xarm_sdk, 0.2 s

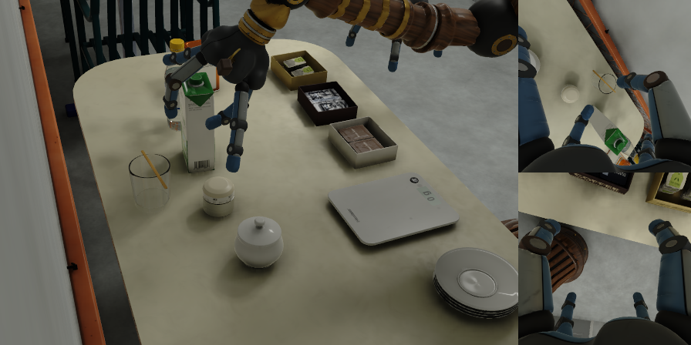R 586 6 124, 1 2 -100, 25 -97 -1, 195, tips 0 -110 179, 109 0 179, 0 109 179, -109 0 179. L 779 680 234, 46 31 -83, 44 73 52, 70, tips 0 44 178, 146 0 158, 0 -45 179, -144 0 160. Camera 276 1533 847, 32 -73 -60, -91 -42 3
right.set_servo_cartesian([586.3, 5.6, 124.0, -179.3, -0.7, 14.3])
right.set_gripper_position(850)
right.move_thumb(0.0, -109.6, 178.9)
right.move_index(109.4, 0.0, 179.0)
right.move_middle(0.0, 109.4, 179.0)
right.move_ring(-109.4, 0.0, 179.0)
left.set_servo_cartesian([778.7, 680.1, 233.6, 147.9, 11.6, 141.6])
left.set_gripper_position(303)
left.move_thumb(0.0, 43.8, 178.3)
left.move_index(145.7, 0.0, 157.6)
left.move_middle(0.1, -45.4, 179.0)
left.move_ring(-143.9, 0.1, 159.5)

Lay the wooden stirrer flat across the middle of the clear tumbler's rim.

right.set_servo_cartesian([587.0, 5.3, 123.6, -179.2, -0.8, 14.3])
left.set_servo_cartesian([775.7, 677.6, 240.1, 148.4, 12.1, 141.5])
left.set_gripper_position(305)
left.move_thumb(0.0, 44.2, 177.8)
left.move_index(146.0, 0.0, 157.4)
left.move_middle(0.1, -45.4, 179.4)
left.move_ring(-146.2, 0.1, 157.9)
